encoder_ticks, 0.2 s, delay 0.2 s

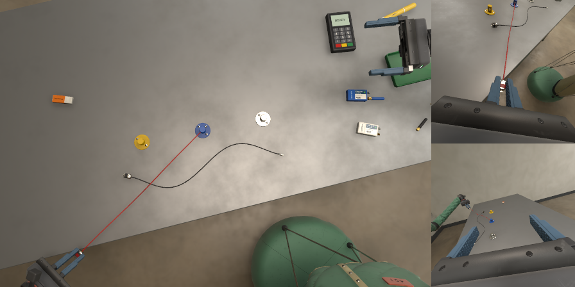R joints 73 43 -56 109 -53 42 -41, 741 -2 1105, 4 99 -13, 100 -3 4, 110. L joints -47 47 83 104 -63 103 -62, 282 817 896, 51 -58 -64, -75 -66 0, 13. Torso joints 481. Camera 425 409 1951, 13 -1 -99, -9 -100 0
2880,2539,1412,3285,1449,2523,1583,110,1512,2585,2989,3232,1335,3222,1343,13,481

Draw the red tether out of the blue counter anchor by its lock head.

2879,2539,1412,3285,1449,2523,1583,110,1508,2585,2995,3220,1336,3230,1334,0,482
